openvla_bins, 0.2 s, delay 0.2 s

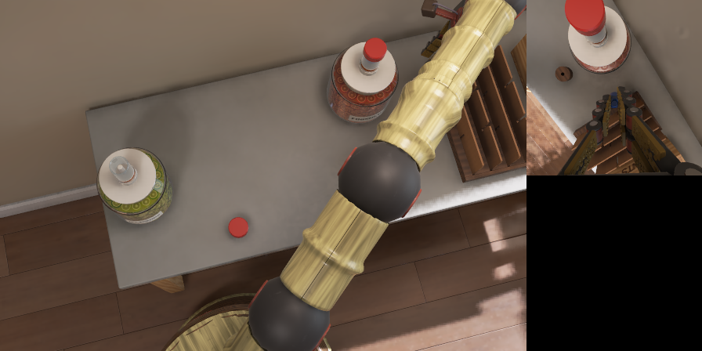R 345 -238 1341, -15 19 97, 30 -93 22, 10. Camera 1486, 0 -24 -97

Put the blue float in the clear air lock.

97 146 116 128 128 128 0
